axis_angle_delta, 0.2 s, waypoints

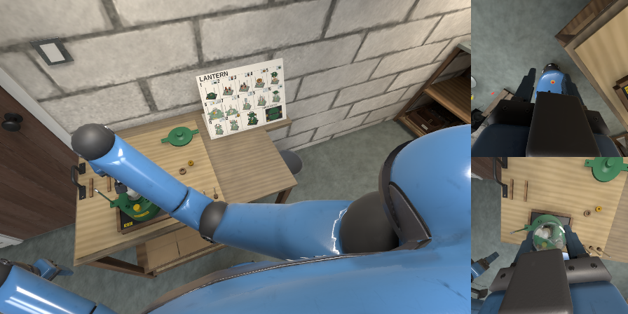R 525 176 278, 37 13 -92, 31 -95 -1, 57. L 327 463 82, 6 6 -100, 60 -80 -1, 54. Base. Camera 96 -25 815, 52 -20 -83, -36 -93 0

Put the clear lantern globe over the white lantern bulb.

right position: -1.4 1.8 -1.2; rotation: -0.21 0.30 0.93 4.0; gripper: 4.9
left position: 0.0 0.0 0.0
base: 0.0 0.0 0.0
